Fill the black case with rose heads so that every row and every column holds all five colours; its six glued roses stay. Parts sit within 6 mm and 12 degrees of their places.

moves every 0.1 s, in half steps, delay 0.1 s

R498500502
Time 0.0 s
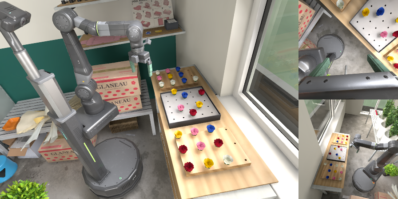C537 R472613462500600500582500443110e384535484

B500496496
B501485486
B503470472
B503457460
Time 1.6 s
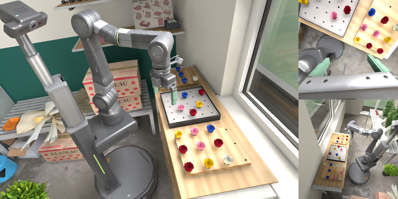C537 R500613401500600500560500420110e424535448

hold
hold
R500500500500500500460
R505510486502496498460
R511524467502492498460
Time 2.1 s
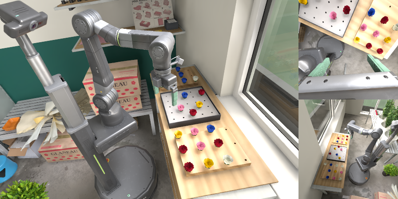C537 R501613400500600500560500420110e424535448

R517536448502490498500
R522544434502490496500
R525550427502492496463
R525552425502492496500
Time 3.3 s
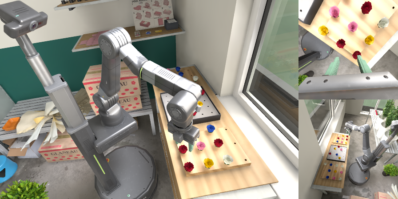C537 R516645355506600508576500435052e457551416

R511552467502494498500
R504540484
R500522496
hold
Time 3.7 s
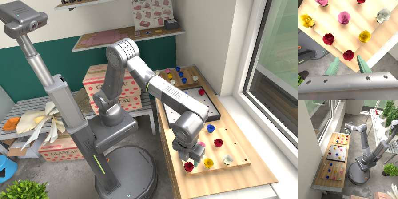C537 R519656347507599510579500439052e463558408

hold
R500498502
R500502502500500500497
R500524502500500500496
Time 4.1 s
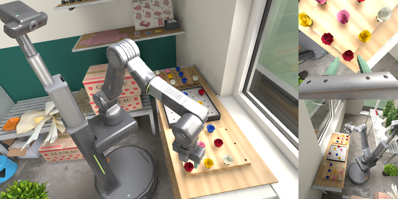C537 R519657347507599509579500438052e463558408

R498546502
R498550502
R500538502500500500497
R500526502
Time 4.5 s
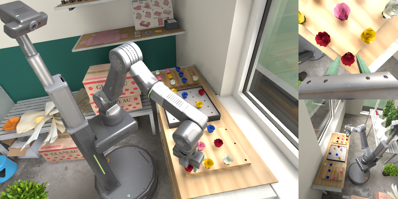C537 R519666347507599510579500438045e466561406

R498518502498500498497
hold
R498504502500500500497
hold
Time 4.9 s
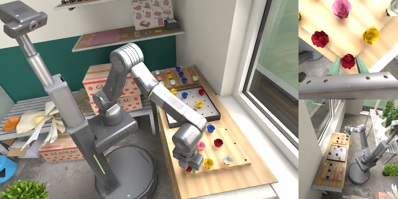C537 R519669347508599509579499438042e467562405

hold
R500478502500500500497
R500450504
R499424514
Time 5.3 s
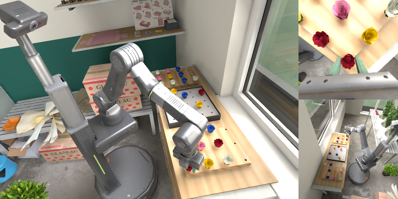C537 R519666347508599509579500439039e466562405

R499414530500500500497
R499422558
R502442582
R503464598
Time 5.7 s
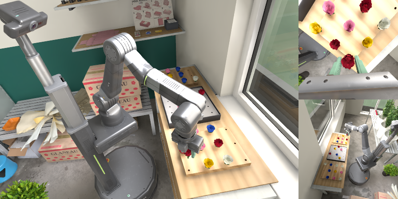C537 R519650356508599509579500439037e461554413

R502480604500500500497
R502490606500500500496
R502496606500500500508
R502500606502500500508
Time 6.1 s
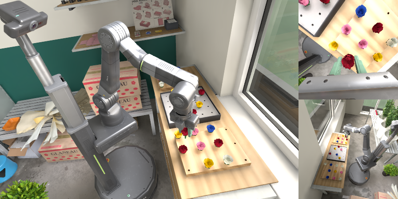C537 R520646379508599509579499438035e454546427

R502500608
R502498608
R500498606
R502500606
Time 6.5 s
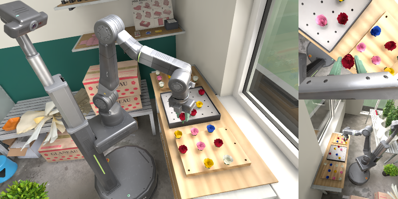C537 R521646402508599509579499438035e449541438

R502500606500500500500
R502498606
R500498606
R502502606
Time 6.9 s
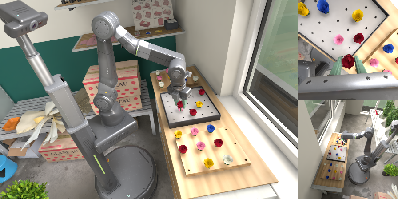C537 R521646426508599509579499438035e444539447

R502506604
R501518596
R500534584
R501542554
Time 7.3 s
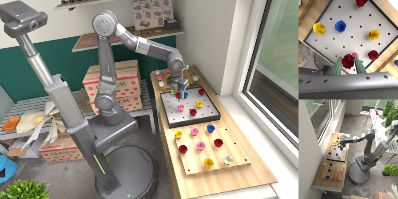C537 R522649448508599509579499438035e442538454

R498542524
R499524508
R498506502
hold
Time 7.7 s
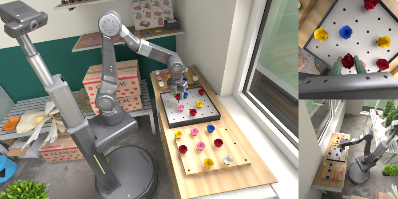C537 R522656453508599509579500438035e446539457

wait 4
R496498500
hold
hold
hold
